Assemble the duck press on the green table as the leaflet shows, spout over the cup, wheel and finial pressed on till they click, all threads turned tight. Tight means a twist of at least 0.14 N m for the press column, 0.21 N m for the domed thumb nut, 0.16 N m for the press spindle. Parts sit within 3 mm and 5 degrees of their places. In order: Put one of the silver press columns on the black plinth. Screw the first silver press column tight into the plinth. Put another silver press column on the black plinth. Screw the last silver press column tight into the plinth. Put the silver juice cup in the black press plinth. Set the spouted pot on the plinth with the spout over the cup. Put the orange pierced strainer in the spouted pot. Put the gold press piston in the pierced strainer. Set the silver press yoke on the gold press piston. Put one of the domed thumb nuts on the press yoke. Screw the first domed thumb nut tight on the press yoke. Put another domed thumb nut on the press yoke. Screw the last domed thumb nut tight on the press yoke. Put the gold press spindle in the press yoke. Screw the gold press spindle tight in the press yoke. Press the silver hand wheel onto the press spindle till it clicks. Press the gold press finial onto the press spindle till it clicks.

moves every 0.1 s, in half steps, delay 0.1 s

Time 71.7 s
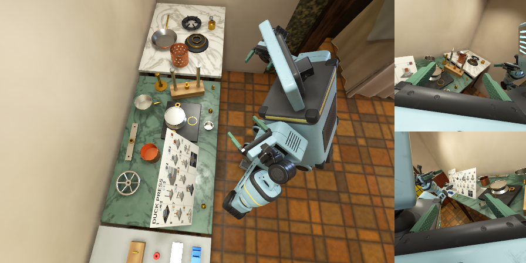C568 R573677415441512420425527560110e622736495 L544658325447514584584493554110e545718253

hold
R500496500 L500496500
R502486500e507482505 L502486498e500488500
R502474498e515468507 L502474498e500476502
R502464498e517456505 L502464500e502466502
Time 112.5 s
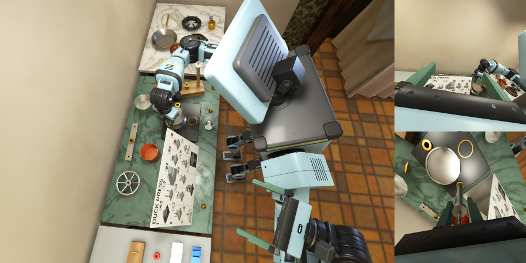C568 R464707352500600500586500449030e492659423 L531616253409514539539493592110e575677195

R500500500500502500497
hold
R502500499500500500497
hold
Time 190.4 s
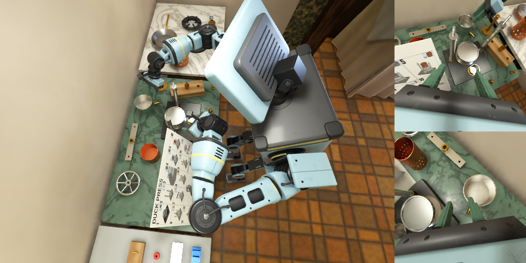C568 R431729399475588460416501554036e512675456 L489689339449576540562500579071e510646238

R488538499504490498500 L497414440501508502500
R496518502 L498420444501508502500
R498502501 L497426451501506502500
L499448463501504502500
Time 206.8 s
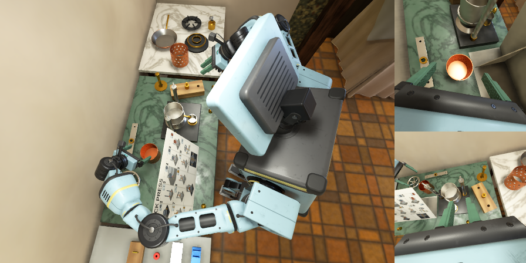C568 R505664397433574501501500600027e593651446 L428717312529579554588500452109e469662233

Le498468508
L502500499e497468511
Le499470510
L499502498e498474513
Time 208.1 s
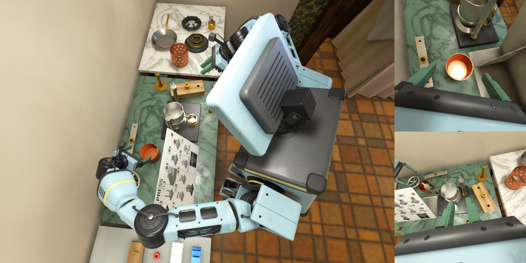C568 R505664397433574501501500600027e593651446 L428718313529579554588501452109e468649238

L518566524e495532519
L519572526e495538524
L517568523500500500500
L511554517
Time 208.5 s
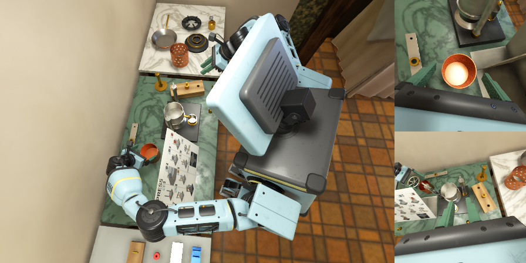C568 R505664397433574501501500600027e593651446 L432731318529579554588500452109e467657241

L505536509
L502516503
hold
hold
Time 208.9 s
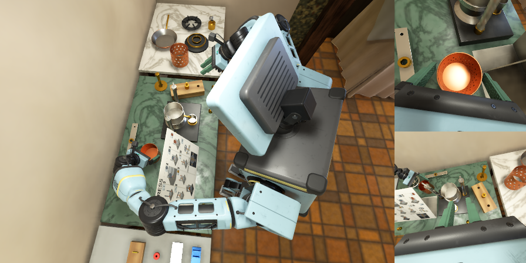C568 R505664397433575501501500600027e593651446 L433740320529579554588500452109e467662244

L499502498500500500493
hold
L500500500
L500498500500500500493
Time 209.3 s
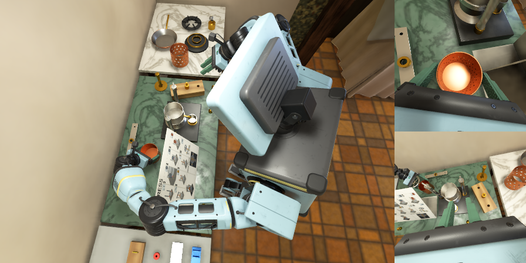C568 R505664397433575501501500600027e593651446 L433740320529579554588500452102e467662244

hold
hold
hold
L500500500500500500493
L500500500500500500504
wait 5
Le501514493
Le503526485
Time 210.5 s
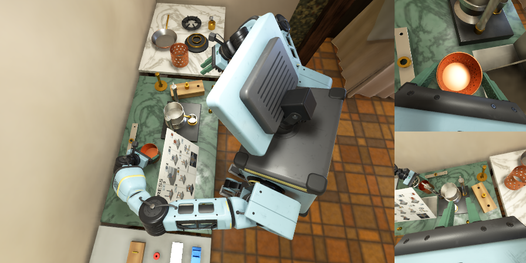C568 R505664397433575501501500600027e593651446 L433740320529579554588500452099e467663243

L501500502e502530487
Le503530489
L501498502e505530488
Le506530490
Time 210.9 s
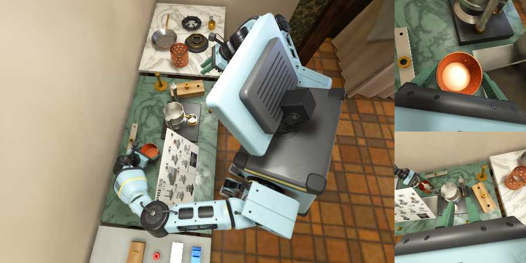C568 R505664397433575501501500600027e593651446 L433740320529579554588500452099e468670240

Le505530493
Le506530494
Le508532493
L499498503e508532498
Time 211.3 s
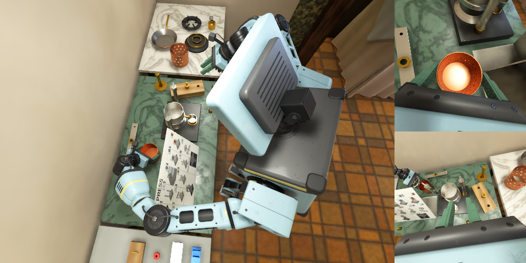C568 R505664397433575501501500600027e593651446 L433740320529579554588500452099e470676238

Le507532501
L501492502e506526499
L505486504e503516498
L504470511501494497500
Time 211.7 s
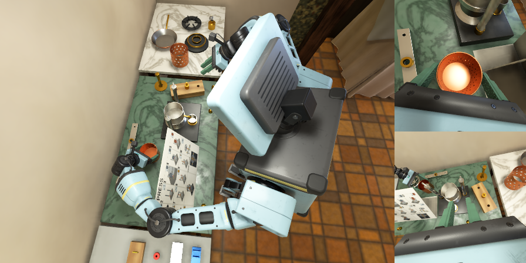C568 R505664397433574501501500600027e593651446 L433738319529579554588500452099e471681238

L500442530500474500500
L496416543500456500500
L491398551503446501500
L493398554502442499500
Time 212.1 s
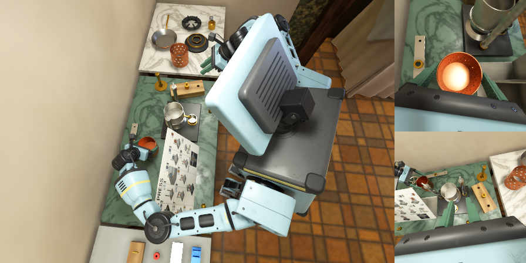C568 R505664397433574501501500600027e593651446 L432723328512579560598500479099e470674233

L495400558500440500500
L498408563500442500500
L507418567502444499500
L516430569502444499500
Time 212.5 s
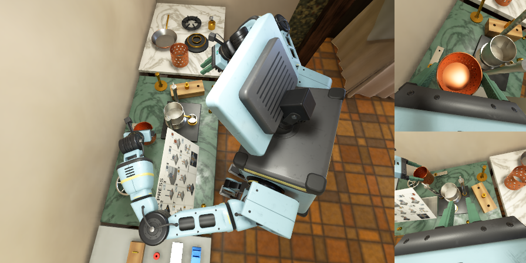C568 R505664397433575501501500600027e593651446 L431705340489579560598500518099e468665236

L526446575501444502500
L536462581501442502500
L547480581502440499500
L557494578502440499500
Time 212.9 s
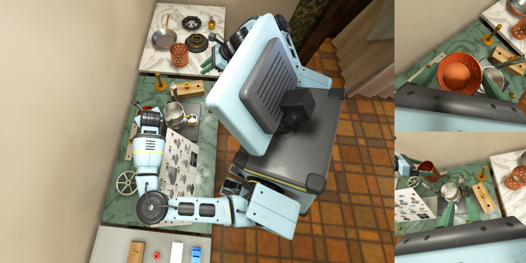C568 R505664397433575501501500600027e593651446 L439695359461579548578501562099e467654257

L568504570502440499500
L579508559502440499500
L581510547502444499500
L576512533502450499500
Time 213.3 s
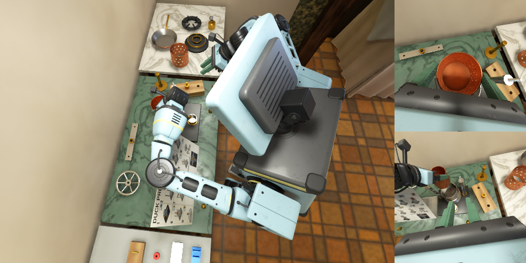C568 R505664397433575501501500600027e593651446 L455697373445579527544500590099e473653282

L556510519502462499500
L535506510500478500500
L515502503500490500500
hold
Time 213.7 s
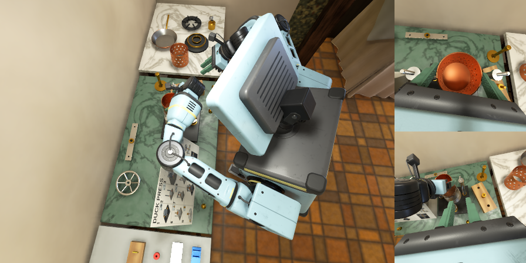C568 R505664397433575501501500600027e593651446 L464699376441579516525499597099e478654292

L502498499
hold
L502496499501500502500
L502496499
L502498499
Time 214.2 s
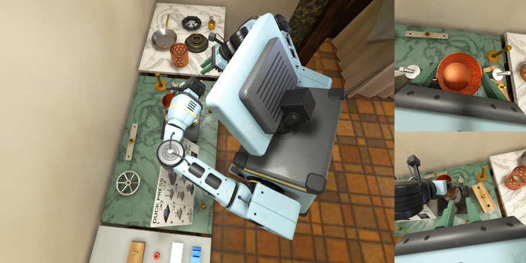C568 R505664397433575501501500600027e593651446 L464699375441579516525499597099e478654292

L501500497498500501500
L501502497
L501502497498500501500
L501502497
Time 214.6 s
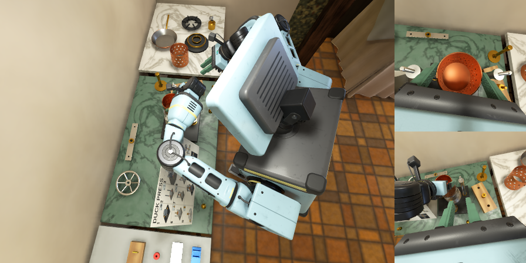C568 R505664397433575501501500600027e593651446 L464700375441579515525500597099e478654292

L502504499
L502506499
L500508500
L500506500
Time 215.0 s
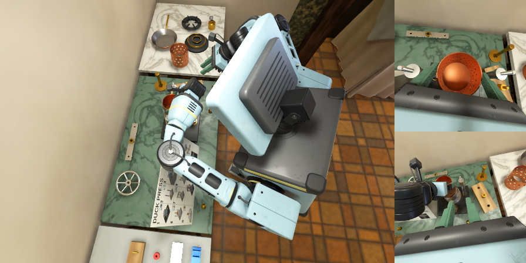C568 R505664397433575501501500600027e593651446 L464701375441579515525500597099e478655292

L502506499
L502506499
L502506499
L500504500
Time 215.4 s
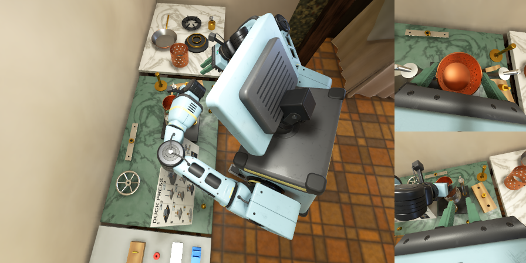C568 R505664397433575501501500600027e593651446 L464704375440579515525500597099e478656292

hold
hold
hold
L502506499
L502518499
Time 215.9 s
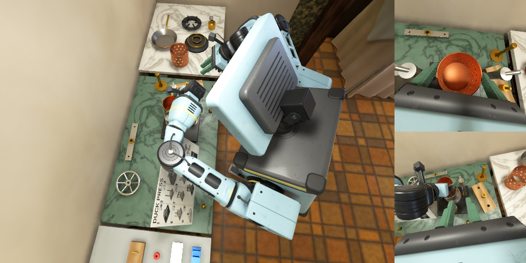C568 R505664397433575501501500600027e593651446 L464705375440579515525500597099e478657292

L502530499
L502534499
L502538499
L503536501
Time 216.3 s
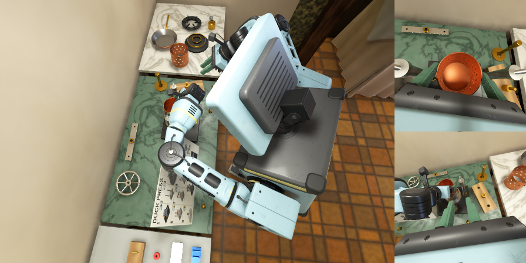C568 R505664397433575501501500600027e593651446 L464712375440579515525500597099e478662293

L503524501
L502514499
L500506500
L502504499
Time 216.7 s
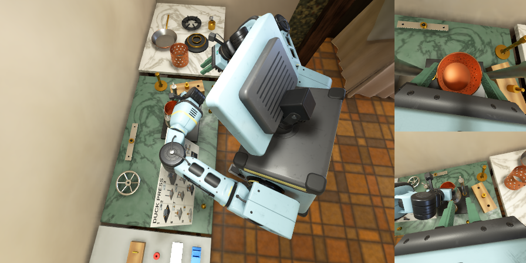C568 R505664397433575501501500600027e593651446 L464718375440579515525500597099e479664293

L502500499
hold
hold
L500500500500500500511
hold
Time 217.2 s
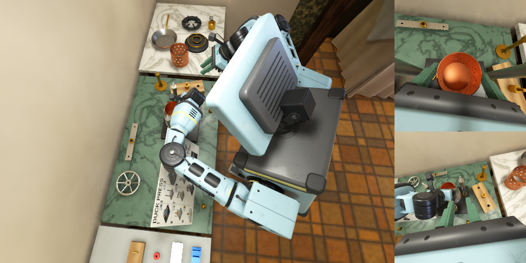C568 R505664397433575501501500600027e593651446 L464719375440579515525500597099e479664293

hold
hold
L502498499
hold
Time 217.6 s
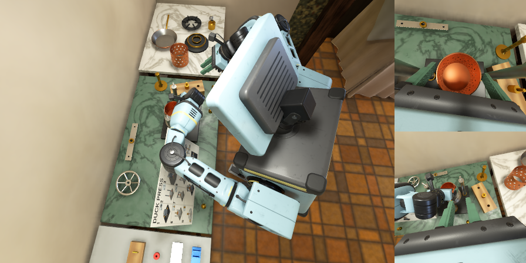C568 R505664397433574501501500600027e593651446 L464718375440579515525500597110e479664293

L502494499
L502484499
L504462500500502500500
L506438499501506502500
